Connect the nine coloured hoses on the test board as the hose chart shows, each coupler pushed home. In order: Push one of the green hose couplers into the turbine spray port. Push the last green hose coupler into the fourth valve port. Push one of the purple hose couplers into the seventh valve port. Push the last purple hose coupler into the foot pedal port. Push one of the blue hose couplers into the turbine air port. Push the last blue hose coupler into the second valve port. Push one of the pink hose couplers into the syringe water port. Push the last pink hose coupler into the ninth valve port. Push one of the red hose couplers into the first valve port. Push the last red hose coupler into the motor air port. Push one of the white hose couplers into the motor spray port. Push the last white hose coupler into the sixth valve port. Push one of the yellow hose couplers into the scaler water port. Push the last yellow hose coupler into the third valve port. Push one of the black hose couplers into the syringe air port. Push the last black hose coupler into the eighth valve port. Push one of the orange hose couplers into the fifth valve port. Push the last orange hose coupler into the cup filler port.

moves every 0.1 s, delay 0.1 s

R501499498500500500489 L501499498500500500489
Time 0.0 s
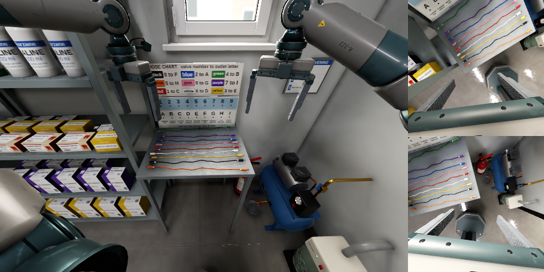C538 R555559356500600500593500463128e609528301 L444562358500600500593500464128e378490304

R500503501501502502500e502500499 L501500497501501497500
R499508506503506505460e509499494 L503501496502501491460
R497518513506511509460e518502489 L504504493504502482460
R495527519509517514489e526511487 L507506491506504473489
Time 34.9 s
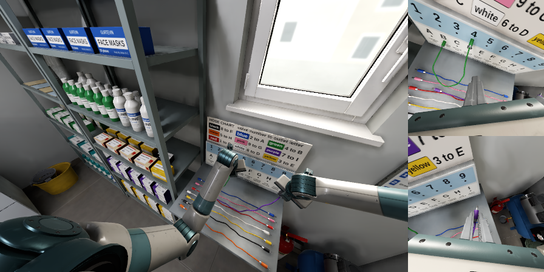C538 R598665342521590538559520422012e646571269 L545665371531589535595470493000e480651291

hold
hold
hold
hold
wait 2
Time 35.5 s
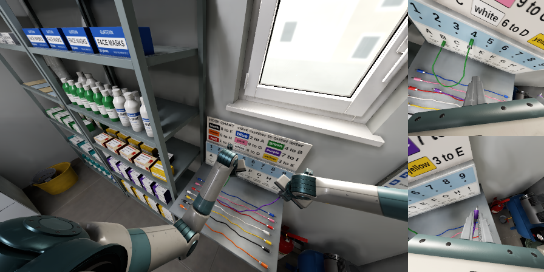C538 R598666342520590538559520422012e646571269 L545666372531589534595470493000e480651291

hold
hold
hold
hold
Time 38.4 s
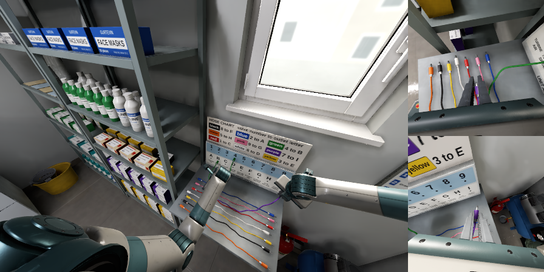C538 R598666342520590538559520422012e646571269 L500702373468590528556494583012e475655283

L494516505500502500500
L494519505
L495518503
L497514501
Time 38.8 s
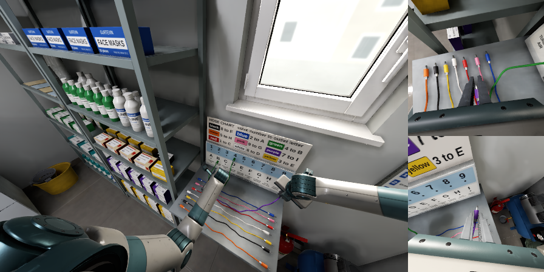C538 R598666342520590538559520422012e646571269 L498708375468590528557494582012e474655284

L498508498
L498504497500501499507
L498501497
hold
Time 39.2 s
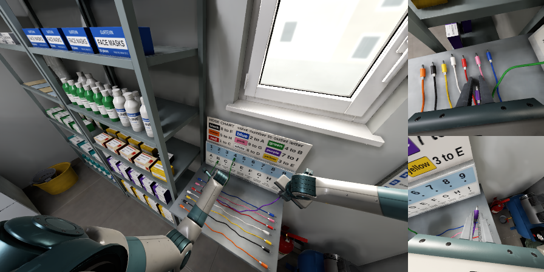C538 R598666342520590538559520422012e646571269 L498711374469591529557494582019e473656283

hold
hold
L502499497
L505499495
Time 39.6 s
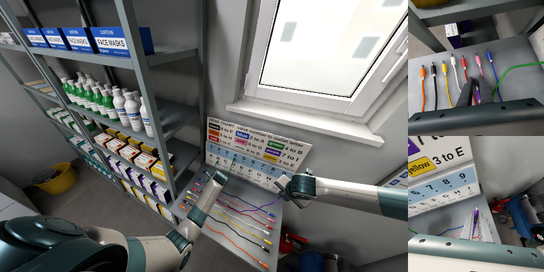C538 R598666342520590538559520422012e646571269 L498711374469591529558494582019e473656283

L510499492
L512499490e502499501
L513499489e501499502
L513499489e499500504
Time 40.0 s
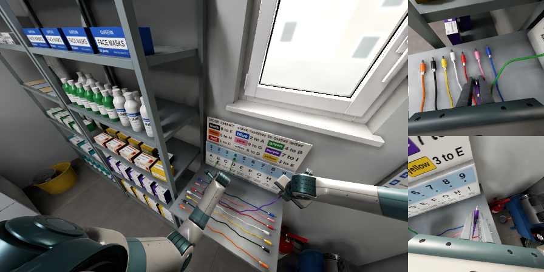C538 R598666342520590538559520422012e646571269 L501711372469591529558494582019e474656282

L513500489e502499502
L512500490e504499501
L509501492e503498502
L505501495e499499504
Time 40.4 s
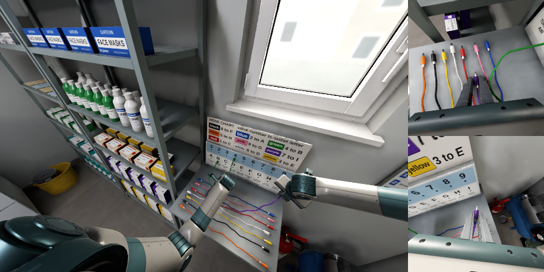C538 R598666342521590538559520422012e646571269 L506711368469591529558494582019e474656282

Le498499505
hold
hold
hold
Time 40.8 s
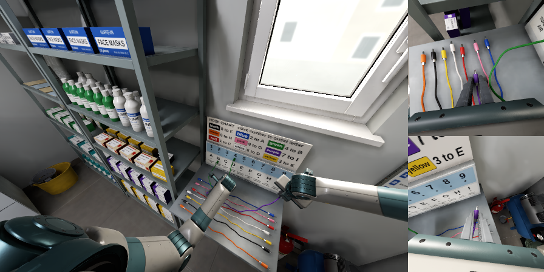C538 R598666342521590538559520422012e646571269 L507711368469590529558494581019e474656282

L500501499500500500482
hold
hold
hold
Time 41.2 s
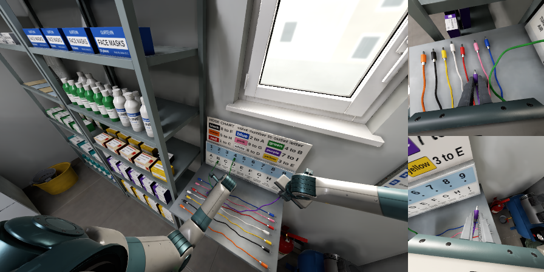C538 R598666342521590538559520422012e646571269 L507712368468590529558494582013e474656283

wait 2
L499495499
L500489499500500499500
L501478499501502498500
L503469497501505497500
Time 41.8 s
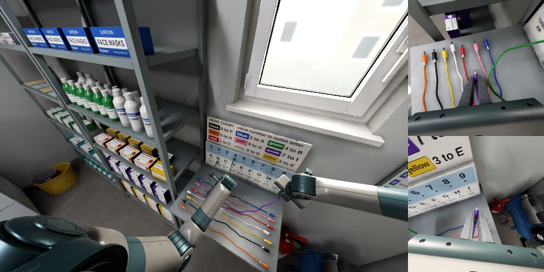C538 R598666342520590538559520422012e646571269 L507709367469591529558494581013e474656282

L508461494501512494500
L514456492502518490500e483506495
L518452490503524487500
L521449489503527485500
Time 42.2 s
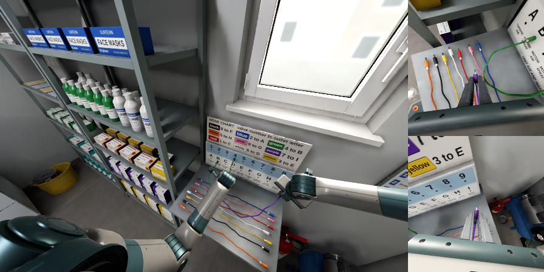C538 R598666342520590538559520422012e646571269 L511696366482592535569486571013e471657280

L522448487503528485500
R499499500 L524448488503528485500
R501498503499497499500 L532453492503529488500e491497516
R503497508499494498500 L542460498503530492500e499493527
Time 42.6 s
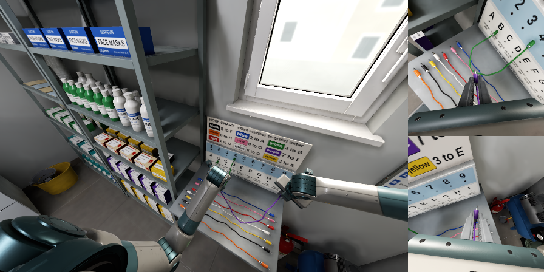C538 R598666342520590538559520422012e646571269 L520677361512591540585470543013e464659279

R506495514498490496500 L555470506504530497500
R508495519497487494500 L567479513505531501500
R510494522496485493500 L574484517506531504500
R511493523496484493500 L577486519507531505500
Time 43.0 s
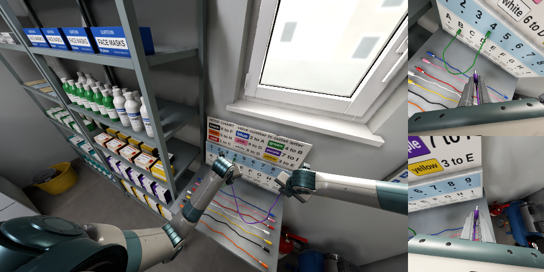C538 R601664347520590538569514429012e646568271 L540668364528589537594467508013e467655290

R511493522496484493500 L577487519507531506500
R510494522496485494500 L575487518507531505500
R509501520496486494500 L567490516506528504500
R508511517497488495500 L556494514505523503500
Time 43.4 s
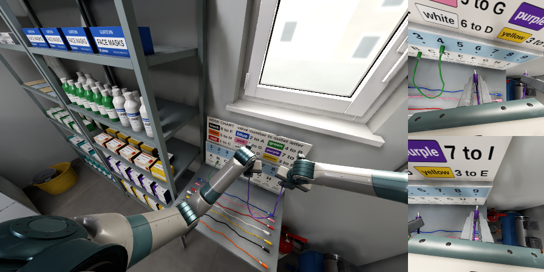C538 R605663356520590537582505444012e643564274 L567664371534589531592475470013e479644305

R505527513498492496500 L538501510503515502500
R503542508 L522507506502508501500
R501553505e486535510 L511512503
R501555503e485536509 L506513502
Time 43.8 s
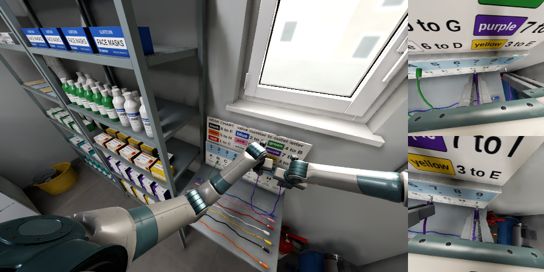C538 R607674360521591536587500451012e640567278 L581665375537589528586479453013e488635313

R501548503 L504512503
R502537504 L503510503
R502522504 L503505504
R502510504 L502501504
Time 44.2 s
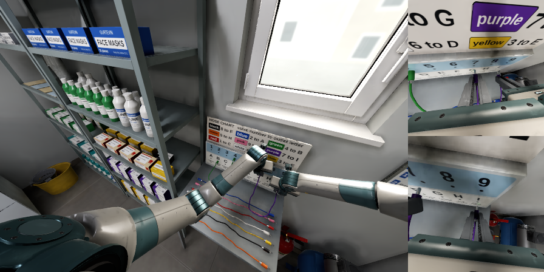C538 R608691362521591537587500451012e635579280 L583669376537588528586479453013e489635312

R501502503 L501499504
R500499502 L500499503
hold
hold
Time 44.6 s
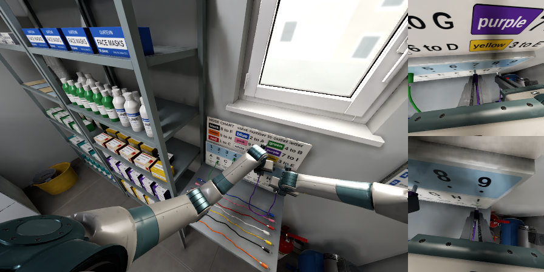C538 R609692363521591537587500451012e634581281 L584670377537588528586479453013e490634313

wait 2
R499499500
R499498502 L499499501
R500498504 L500499503
R501498505 L501499505
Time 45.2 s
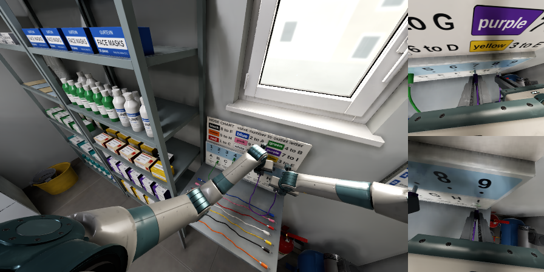C538 R609692364521591537587500451012e634581281 L584670378537588529586479453013e490634313

R502499505 L501499505
R502499505 L502499505
R502498505 L502498505
R502498506 L502499506
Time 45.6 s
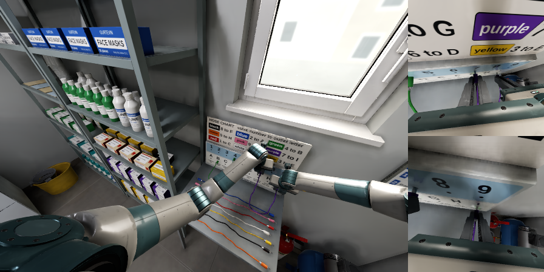C538 R610692366521591537587500451012e633581282 L585670380537588528586479453013e491632314

R502498507 L502499507
R503498508 L503499507
R503498508 L503499508
R504498509 L504499509
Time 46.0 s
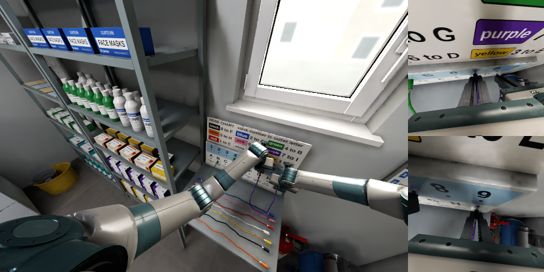C538 R611692368520591536587500451012e632581284 L586670382537589528586479453013e493631316

R504498510 L504499510
R504498510 L504499509501500499500
hold
hold
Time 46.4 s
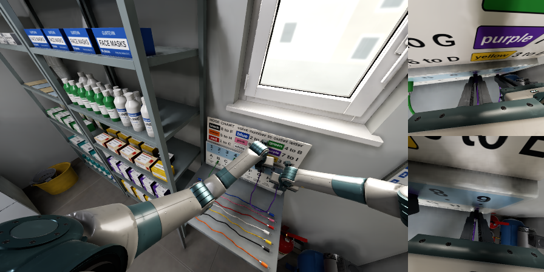C538 R612692370520591536587500451012e632581285 L587670383536589527586479453013e495629318

hold
R499498502 L499499502
R497498498 L497499497
R497498497 L496499496
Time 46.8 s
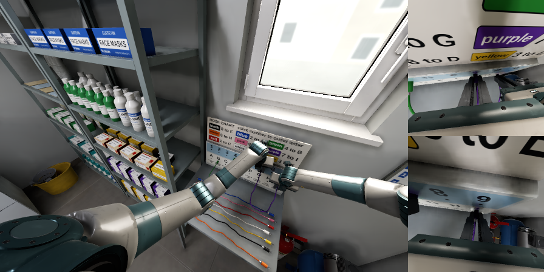C538 R612692369520591536587500451012e631581285 L587670383537589527586479453013e495629318

R497498497
hold
L497499497
hold
hold
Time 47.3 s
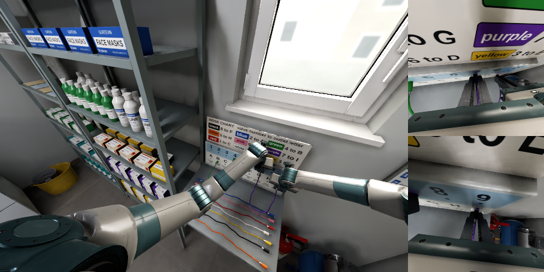C538 R611692367521591537587500451012e632581283 L586670381538588528585479453013e492631315

L498498498500500500500 B500500500
hold
hold
hold
L498498499
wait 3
R497498497500499500515 L498498499500500500514
R497498497500499500507 L498498499500500500506
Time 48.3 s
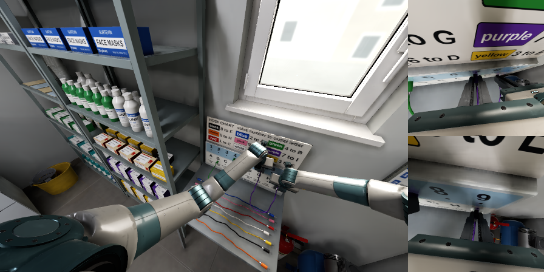C538 R611692368521590537587500451012e632581283 L586670381538588528585479452013e492631315

hold
hold
R499498499 L499499499
R497492496 L497497497
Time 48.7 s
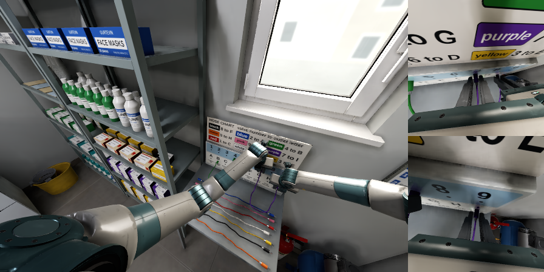C538 R611692367520591537588500452019e633581283 L586669382537588528585479452019e492631315

R494482491 L495495495
R490468484 L493490494
R487456478 L492486493500500500500
R485448475500501500500 L491484493
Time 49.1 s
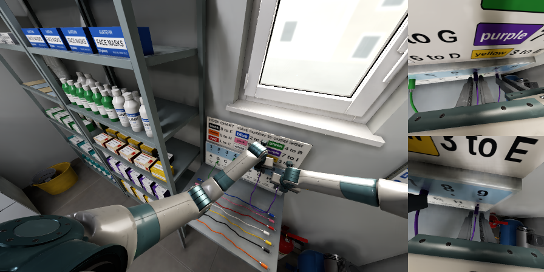C538 R609685364520590537588500452019e635577281 L585668380538588528585479452019e491632315

R485448474500502501500 L487485494500499500500
R487457475500505501500 L476488498499495500500
R490468476501510502500 L461492503499490499504
R492483478502516504500 L442497510498484499500
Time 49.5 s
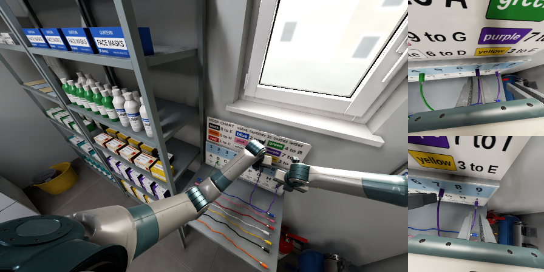C538 R604668355521590538586501449019e641567276 L579663379536588529587479456020e489633315

R494493480504521505505 L428502514498480499500
R496500481504523505500e502509496 L419505516498477499500
R496502481505524505500 L416506516497475498500
R497503481505524505500 L415506516497475498500
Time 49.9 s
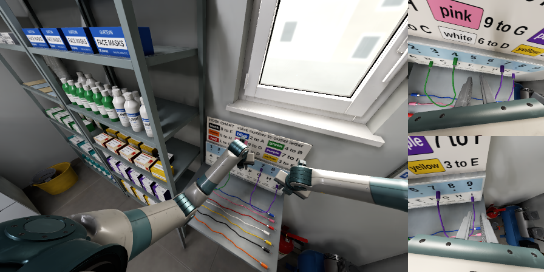C538 R603666348525590536570509429024e644568273 L554663384530588535595476478023e477641312

R497503480505525506500 L416506516498475499500
R497503480505525506500 L416506516498475499500e462512492
R497503481505525506500 L415506516498475499500
R497503481505524505500 L415506516497475499500
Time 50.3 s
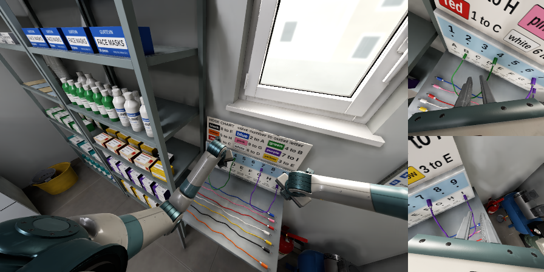C538 R603667341529590533544518412024e645573271 L525666389521589541596473509023e463648308

R497504481504524505500 L416507515497475499504
R497507482503525505500 L422510514497475500500
R497513484502525504500 L431516513498474501500
R498526489498527502500 L451528510497473505500
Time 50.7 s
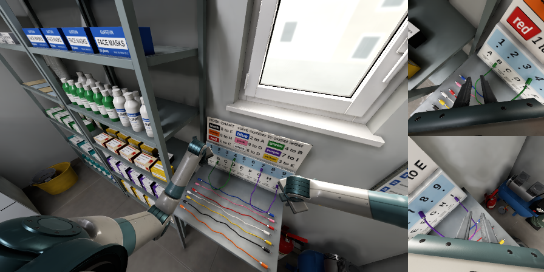C538 R602669335532590528515524404024e645578269 L497669395510590542588473538027e451651304

R499539494494528500500 L470541506496471508500
R499550500490529499500 L488551503495470511500e529498500
R499555502488529498500 L498555501495470512503e537494504
R498554502488528498500 L503554500496472512500e539490508
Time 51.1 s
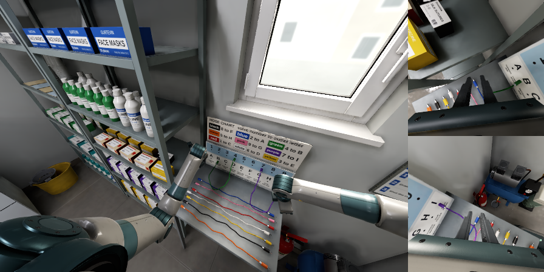C538 R602684334538592508481517403024e637588275 L486684397487592536571483568027e454651303

R497548501490525498500 L504548498497476511495
R498535499493518498500 L503536497498483508500
R498523498496510499500 L503523497499489505500
R499511499 L502511498
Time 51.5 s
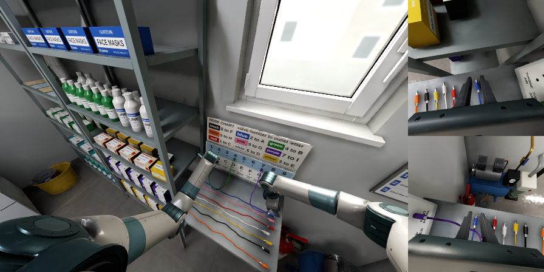C538 R601700334540591485454506411024e622600283 L486700397467591526551494586025e466648305

R499505499500501500500 L501505499
L500501499
hold
hold
